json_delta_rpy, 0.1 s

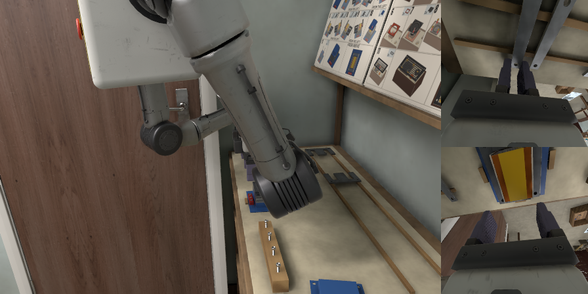R 276 85 102, 0 0 -100, -31 -95 0, 71. L 374 357 37, 0 0 -100, -30 -95 0, 15. Base. Camera -71 -700 489, 29 89 -34, 94 -33 -5

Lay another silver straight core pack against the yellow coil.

{"left": {"grip": 0.00}}
